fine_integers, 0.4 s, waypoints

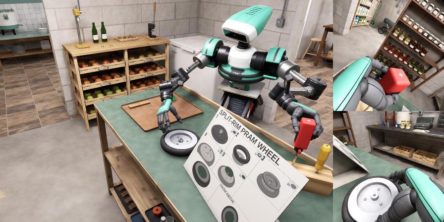R 758 -65 904, 10 63 -77, 99 0 13, 96, tips 15 -12 123, 21 106 124, 4 106 125, -13 107 122, -28 105 102. L 733 467 1058, 91 19 -36, 21 -98 2, 36, tips 15 -19 124, 20 -70 125, 4 -70 125, -12 -70 122, -28 -67 109. Base. Camera 1588 462 1523, -72 -50 -48, -57 82 0
75793,-6466,90367,-18246,-19145,-7826,9600,1492,-1221,12300,2109,10569,12422,395,10619,12530,-1271,10712,12157,-2823,10459,10209,73330,46741,105764,-24937,-2864,-17082,3575,1458,-1906,12435,2047,-6960,12533,427,-7002,12525,-1249,-6985,12210,-2804,-6655,10926,0,0,0

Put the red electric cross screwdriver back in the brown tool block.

75752,-6481,90390,-18244,-19146,-7833,9600,1539,-1159,12271,2112,10562,12425,393,10631,12533,-1273,10644,12219,-2815,10434,10224,73278,46691,101992,-24932,-2857,-17088,2081,1826,-6104,10828,2007,-4836,11855,427,-5734,12056,-1229,-6381,12050,-2769,-6549,10916,-3,-2,0
